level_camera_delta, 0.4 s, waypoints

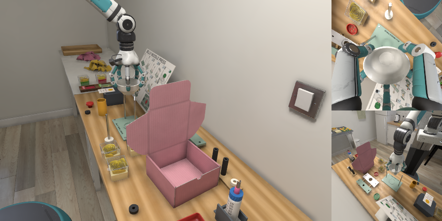R -156 372 974, 0 100 0, -14 0 99, 97, tips 0 -58 146, 53 -18 146, 33 45 146, -33 45 147, -53 -18 146. Base. Camera 606, 1 46 89, 100 -3 0

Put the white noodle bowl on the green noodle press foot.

R500617500500500500485t500508499i482508497m489485497r512485497l518507497
